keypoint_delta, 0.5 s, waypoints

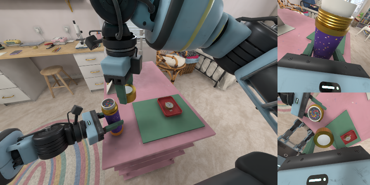R -37 193 214, 1 100 0, 21 0 98, 57. L -93 343 223, 80 25 55, 57 2 -82, 54. Base. Head -15 42. Camera 435, 0 67 74, 100 0 0

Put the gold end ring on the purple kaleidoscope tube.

R433520499506499509491499492 L500500500494500508505501492 B500500500
